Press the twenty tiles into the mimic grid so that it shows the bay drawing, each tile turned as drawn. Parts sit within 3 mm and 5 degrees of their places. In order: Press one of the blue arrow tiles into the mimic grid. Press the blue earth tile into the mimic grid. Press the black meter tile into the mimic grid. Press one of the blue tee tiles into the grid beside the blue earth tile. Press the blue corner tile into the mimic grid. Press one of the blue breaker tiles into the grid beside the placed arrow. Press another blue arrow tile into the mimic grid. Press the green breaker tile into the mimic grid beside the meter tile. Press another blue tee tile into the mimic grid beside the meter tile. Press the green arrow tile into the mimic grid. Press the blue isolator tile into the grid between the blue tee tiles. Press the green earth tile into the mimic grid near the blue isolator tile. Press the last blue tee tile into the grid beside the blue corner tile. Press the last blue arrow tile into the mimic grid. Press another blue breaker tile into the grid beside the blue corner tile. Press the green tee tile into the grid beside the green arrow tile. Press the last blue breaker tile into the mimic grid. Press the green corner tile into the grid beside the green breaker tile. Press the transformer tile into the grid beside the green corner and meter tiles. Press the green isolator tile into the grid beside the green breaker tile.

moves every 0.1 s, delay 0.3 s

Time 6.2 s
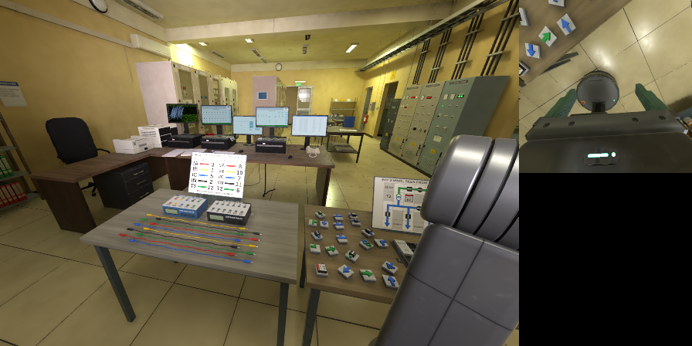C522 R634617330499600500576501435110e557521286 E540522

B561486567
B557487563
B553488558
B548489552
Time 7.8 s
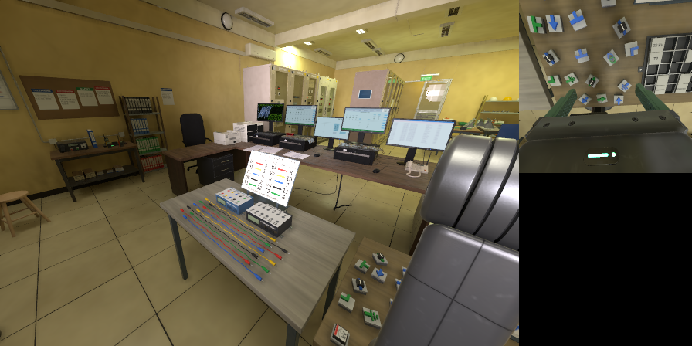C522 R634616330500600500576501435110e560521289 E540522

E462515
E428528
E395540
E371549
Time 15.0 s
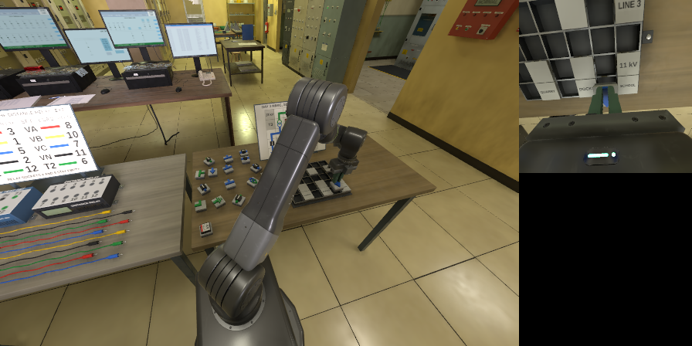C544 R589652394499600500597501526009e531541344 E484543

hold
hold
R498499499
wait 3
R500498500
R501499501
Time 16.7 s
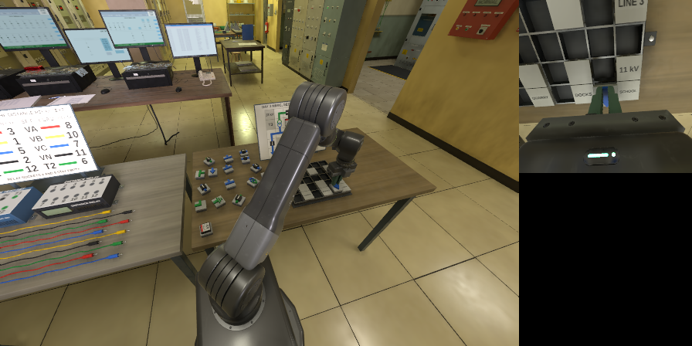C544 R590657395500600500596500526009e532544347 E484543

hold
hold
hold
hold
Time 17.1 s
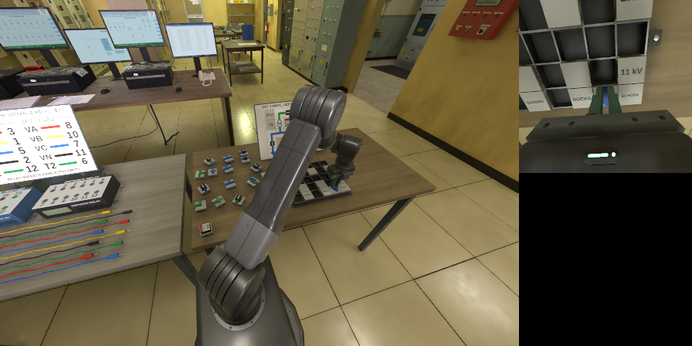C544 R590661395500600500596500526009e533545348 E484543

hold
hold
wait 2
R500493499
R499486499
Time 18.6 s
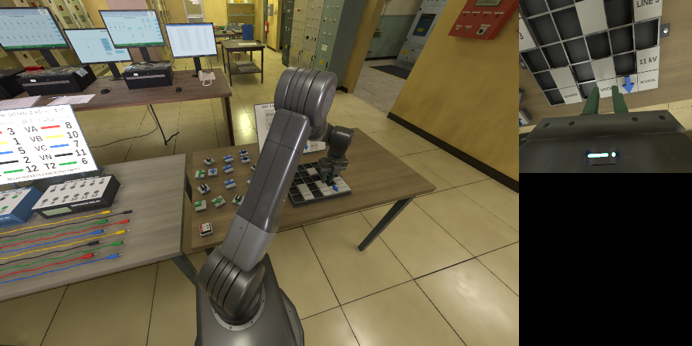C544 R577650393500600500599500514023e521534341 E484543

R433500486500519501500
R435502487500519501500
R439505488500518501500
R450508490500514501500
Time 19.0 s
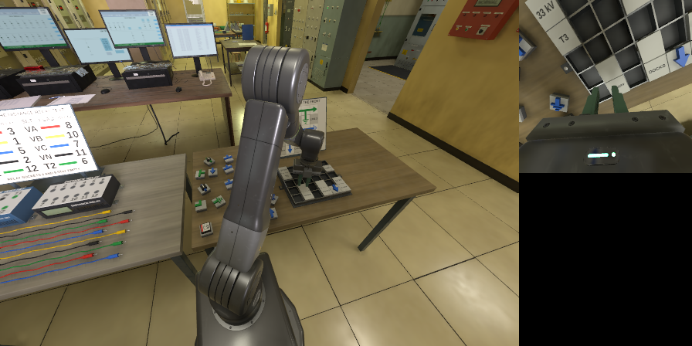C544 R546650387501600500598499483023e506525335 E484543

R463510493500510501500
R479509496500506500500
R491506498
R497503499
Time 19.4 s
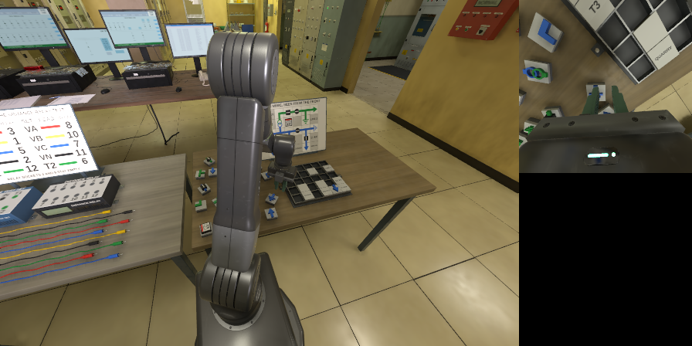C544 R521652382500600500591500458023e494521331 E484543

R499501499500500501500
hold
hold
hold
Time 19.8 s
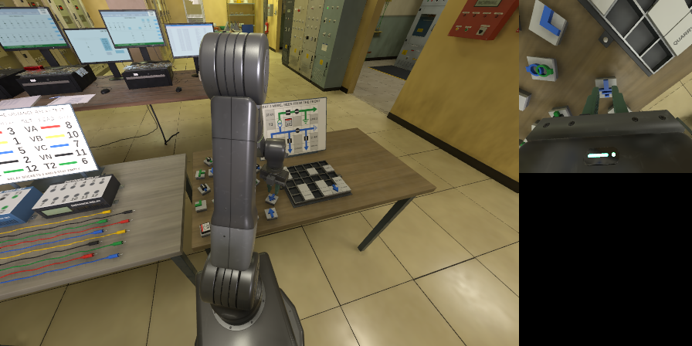C544 R515655381500600500589499454023e492521332 E484543

hold
R501505500
R502511501501501500500
R502514501
R501513500
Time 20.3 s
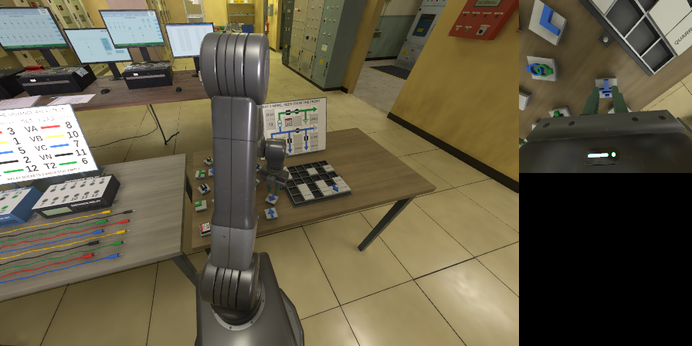C544 R515655381500600500589500454023e492521332 E484543

R500510499
R499507499500500500477
hold
hold
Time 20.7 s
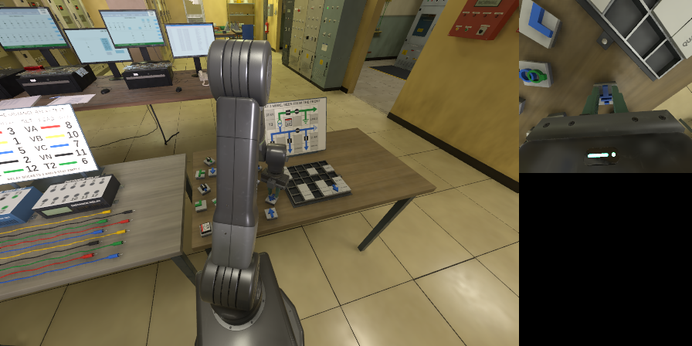C544 R516661381500600500588500453023e493524337 E484543

hold
hold
hold
R500498499
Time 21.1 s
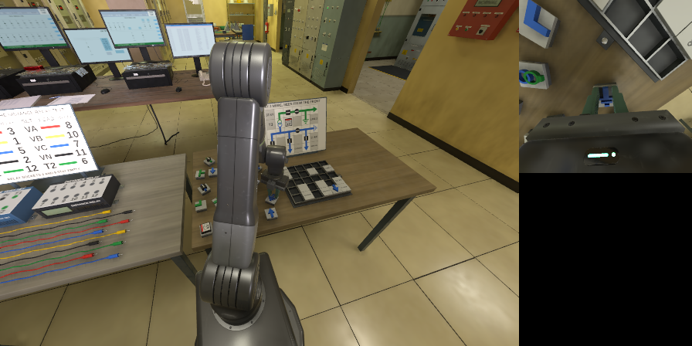C544 R516662381500600500588500453013e493525338 E484543

R500492499
R500484500
R503474501500497500500
R508469502500493500500
R517471506500485500500
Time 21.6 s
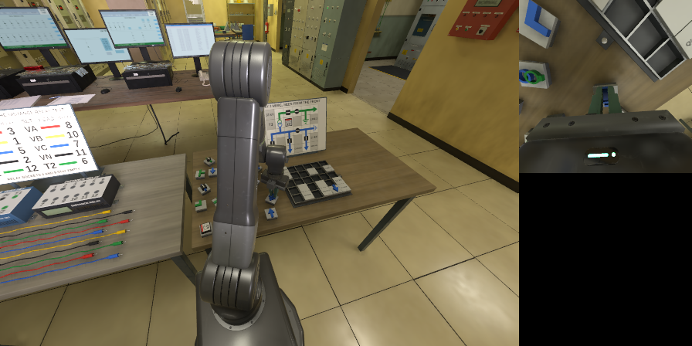C544 R516661381500600500588500453009e493524337 E484543

R527478511500477499500
R535488516500469499500
R540496518500465500500
R543499519500463500500
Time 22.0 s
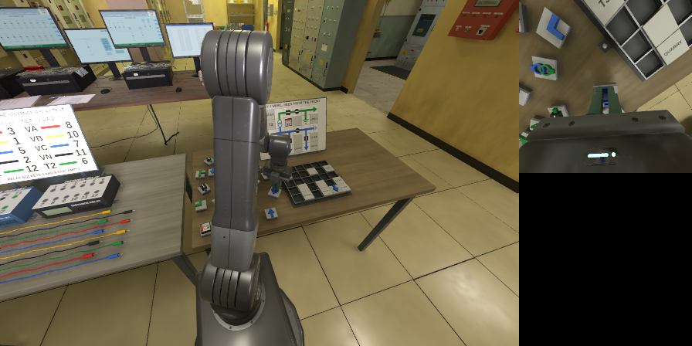C544 R520650383499600500593501463009e494520329 E484543

R543499519500462499500
R542499518500462499500
R542500518500463499500
R542500518500463500500
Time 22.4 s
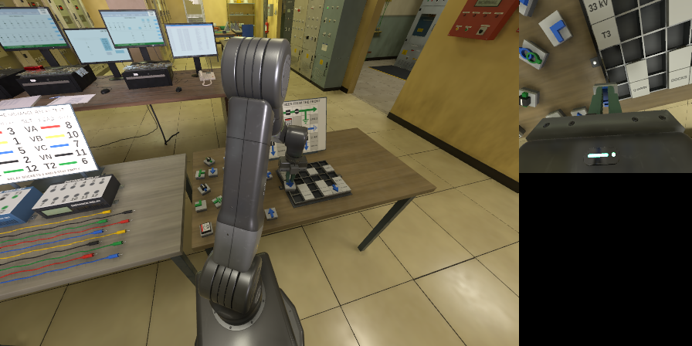C544 R536647390499600500599501511009e501523334 E484543

R542499519500462500500
R543499519500462499500
R542499519501462499500
R542499518501462500500
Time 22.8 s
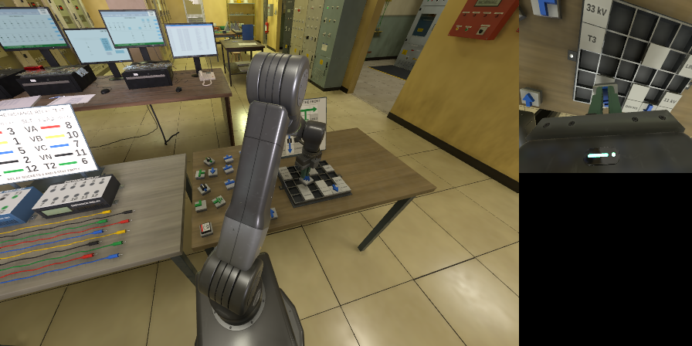C544 R554647399499600500578501562009e511530341 E484543

R542499518500463500500
R541502518500464499500
R538505517501465499500
R531507513501472500500
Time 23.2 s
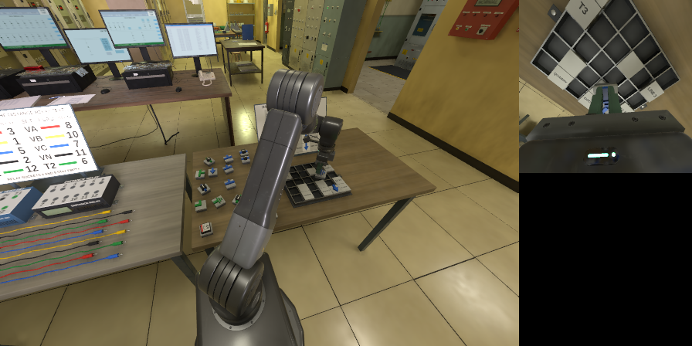C544 R572647407499600500533500594009e521539348 E484543

R523509509500480500500
R512508505500488499500
R505506502
R500501500501498500500
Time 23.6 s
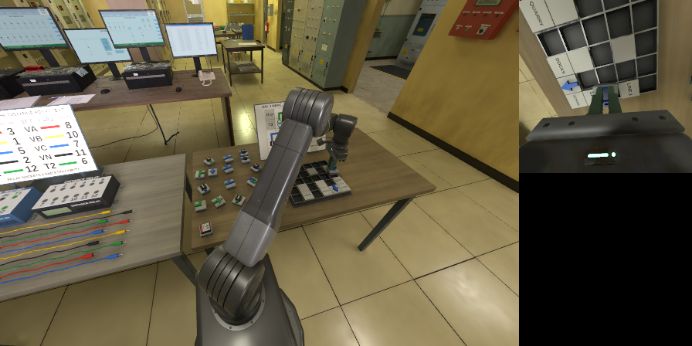C544 R588649415499600500485500599009e530550354 E484543

R500500499
R499499499500500500500
hold
R499499499
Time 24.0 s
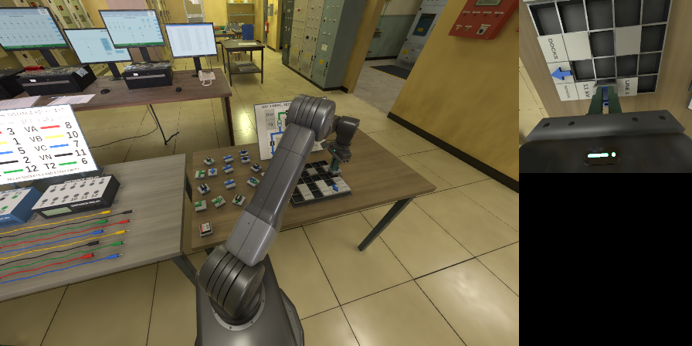C544 R592652416500600500474500597009e533554356 E484543

hold
hold
R500499498
hold
hold
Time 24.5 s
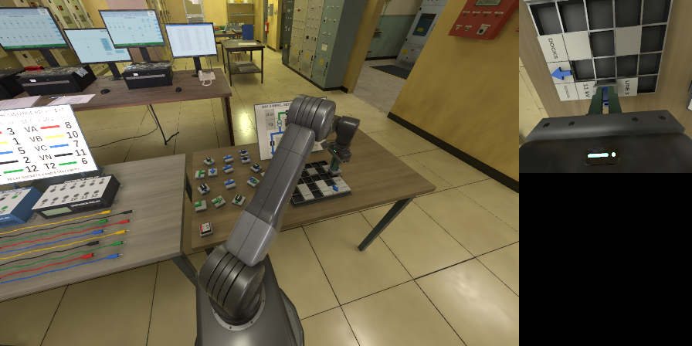C544 R592652416500600500474500597009e533554357 E484543

hold
R499502500
R499506501
R499511501
R500513501501500500500
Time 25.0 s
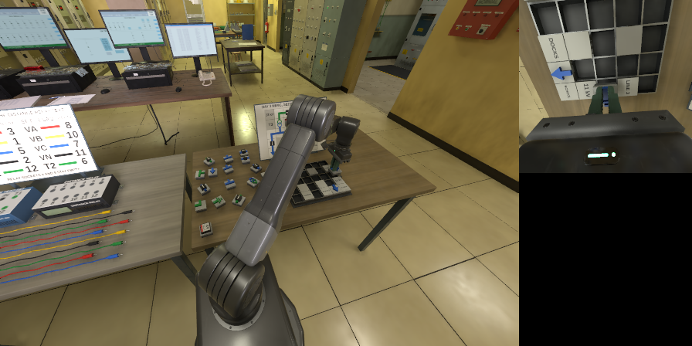C544 R592652416500600500474500597009e533554356 E484543

R500514500
R499513499
R499510498
R499507499500500500510
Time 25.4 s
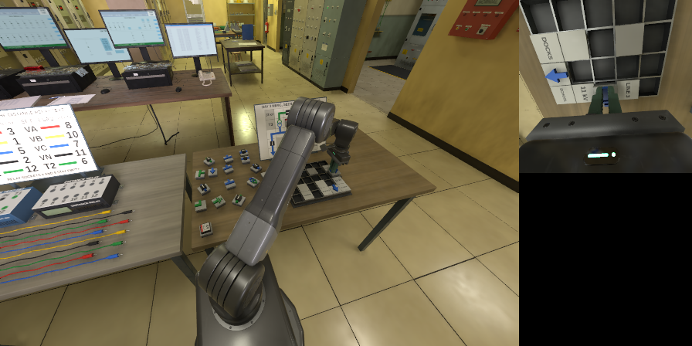C544 R592656417500600500474500597009e533556358 E484543

R500503499500500500508
hold
hold
hold
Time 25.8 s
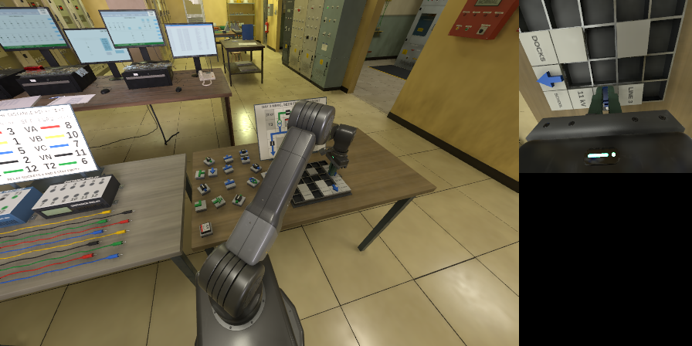C544 R592661417500600500474499597009e534558359 E484543

R499500499
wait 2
R499493499
R499485499
R496476497
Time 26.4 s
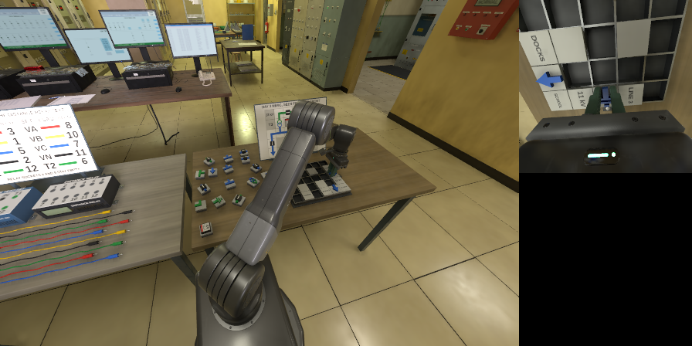C544 R592661417500600500474499597017e534558359 E484543

R490474494500500500534
R477478487
R464485480500499500500
R451492474
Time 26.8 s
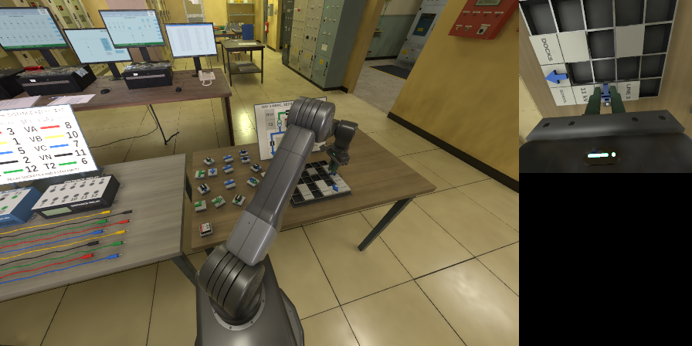C544 R591655416500600500474499597017e533555357 E484543

R443497470500499500500
R439499468500499500500
R439499467500499500500
R439499467
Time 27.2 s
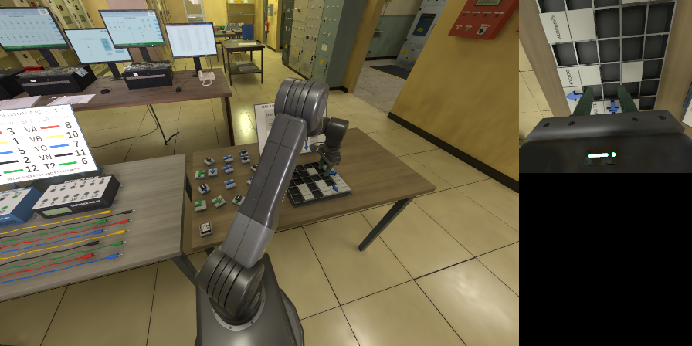C544 R575650408500600501473499596051e524542351 E484543

R439499467500499501500
R438499467
R438499467499499500500
R438499467499498500500
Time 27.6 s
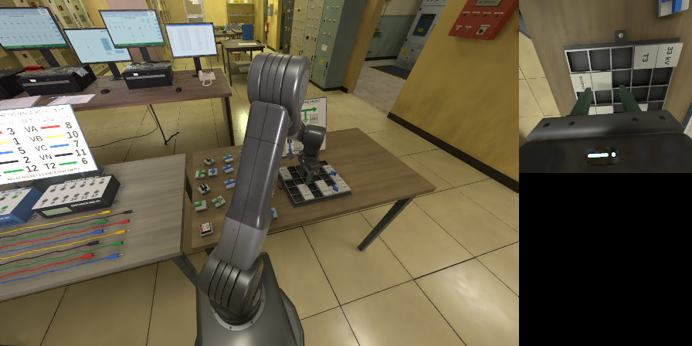C544 R549650394500600501472499596051e510529340 E484543

R439499468
R439499468500499501500
R439499468500499501500
R438500468
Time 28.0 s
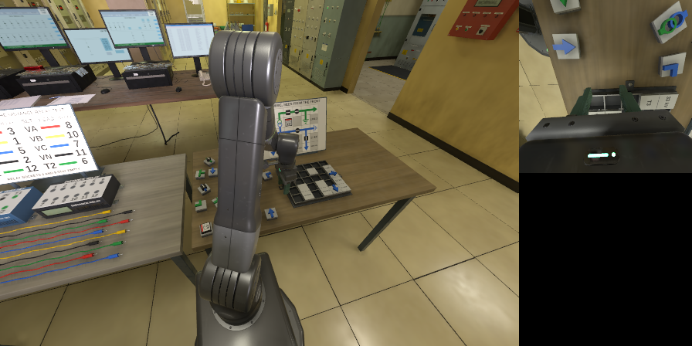C544 R523650380500600500470500595051e496520329 E484543

R438500468500499500500
R438499468
R438499468500499501500
R438500468
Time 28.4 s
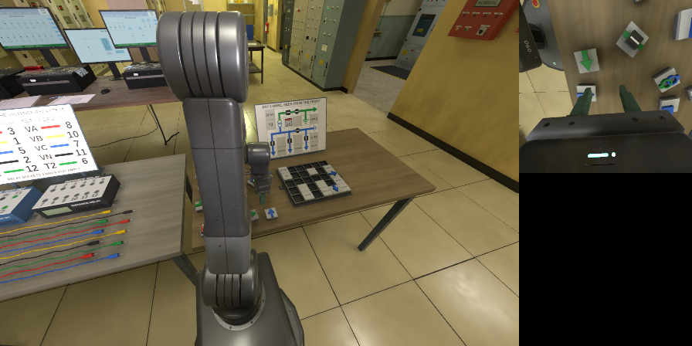C544 R498650366500600500469500595051e485515317 E484543

R439500469500498501500
R440502470
R443505471499499502500
R453508477
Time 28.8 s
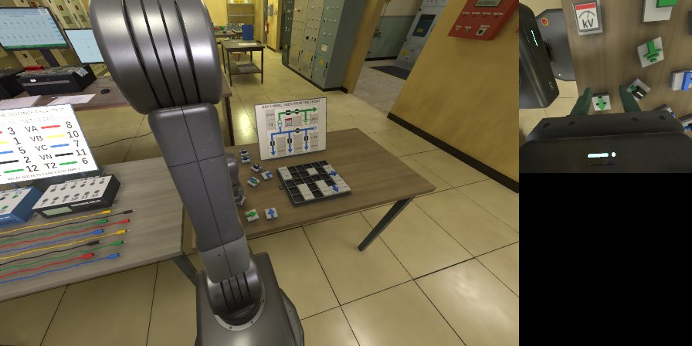C543 R472650352501600501468500595051e477512305 E484543

R466510483
R480509491
R490507496
R497504500
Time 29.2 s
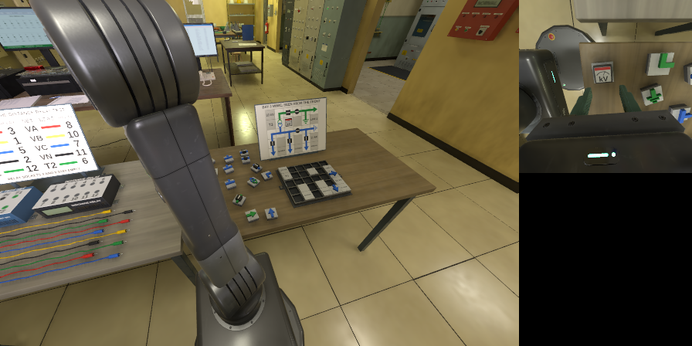C543 R451652341501600501466500594051e470512300 E484543

hold
hold
hold
hold
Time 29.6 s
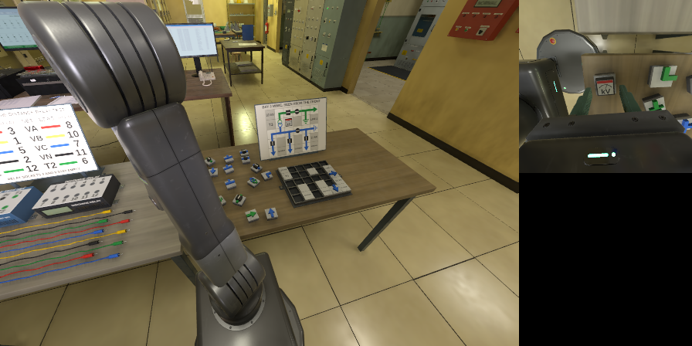C543 R447655339500600500466500594051e465513302 E484543

hold
R500500500
R500500501
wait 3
R502506499
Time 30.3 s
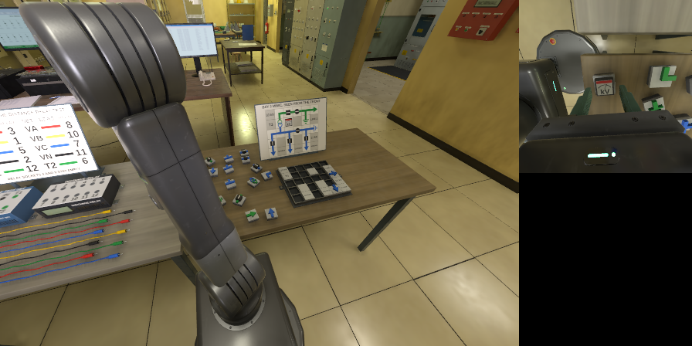C543 R447655339500600500466500594051e465513302 E484543

R503511499
R503514499
R502513499
R501511499
R500507500500500500460
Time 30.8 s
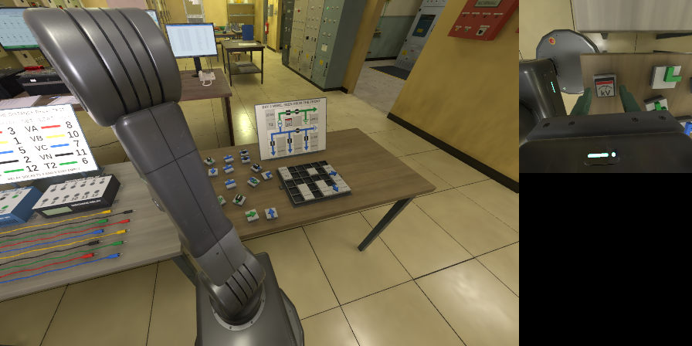C543 R448657339500600500466500594051e462514305 E484543

R500503500500500500460
R501501500500500500460
R501500499500500500460
R501498499
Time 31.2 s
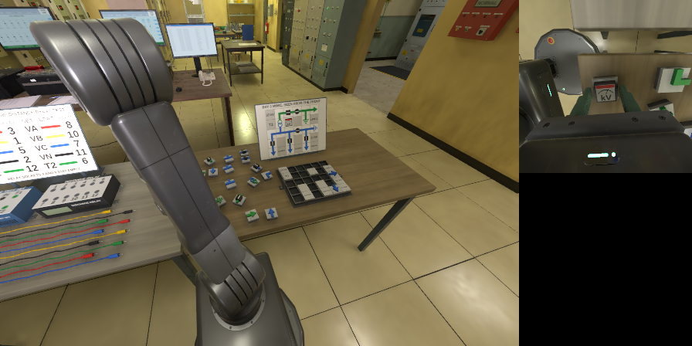C543 R448662339500600500466500594050e458516309 E484543

R500492500
R501484501
R505475503501502500500
R511469507501504500500
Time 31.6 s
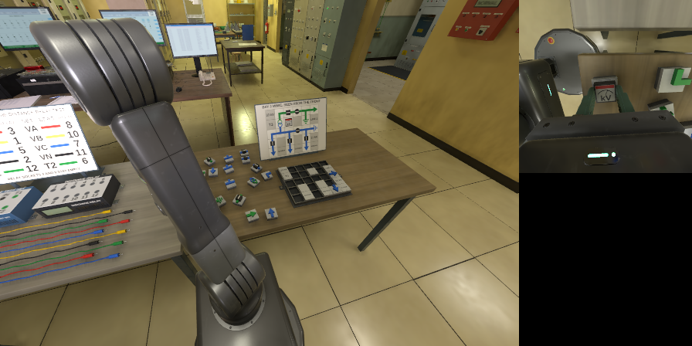C543 R448662339500600500466500594037e458516309 E484543

R523472516500509500500
R535479526500515500500
R546488534500520499500
R553496538500522499500
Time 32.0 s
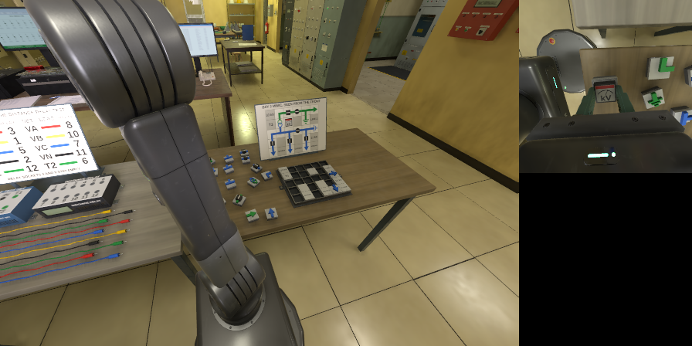C543 R450652341500600501469499595037e468512300 E484543

R556500540500524499500
R557501541500524499500
R557500541500524499500
R557500541500524499500
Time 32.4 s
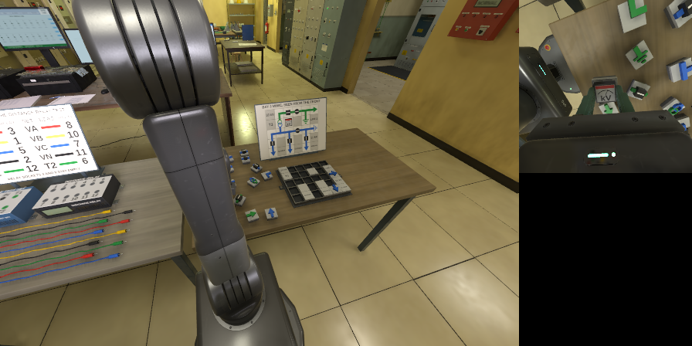C543 R471646356499600500499500600037e476511302 E484543

R557500540501524498500
R557501540501524498500
R557501540500524499500
R557501541500524499500
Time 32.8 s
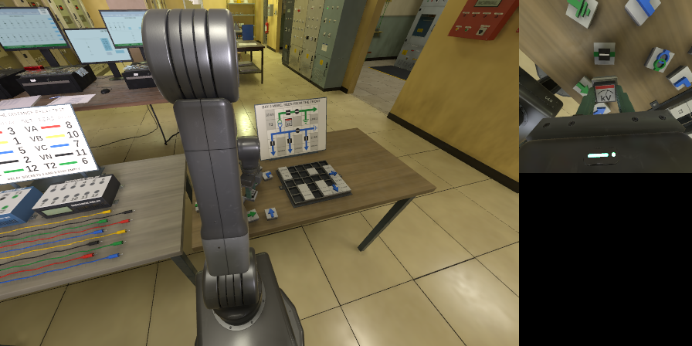C544 R491646371499600500530501595037e482514316 E484543

R556501541500525499500
R556500540500525499500
R556500540501524499500
R556501540501524499500
